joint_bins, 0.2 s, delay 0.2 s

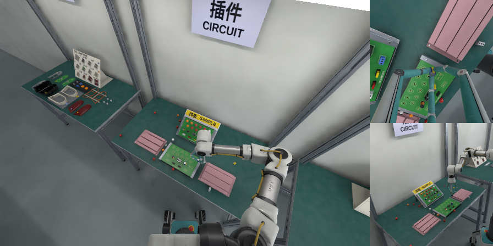R joints 86 41 -101 118 81 -78 -70, 494 -102 852, -3 3 -100, -85 52 4, 10, tips 0 -8 197, 11 6 199, -12 7 199. Torso joints 366. Base. Camera 75 -8 1882, 58 1 -81, 0 -100 0

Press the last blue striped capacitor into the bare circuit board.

128 107 130 108 134 130 130 67 128 128 128 128 128 128 128 128 128 128 128 128 128
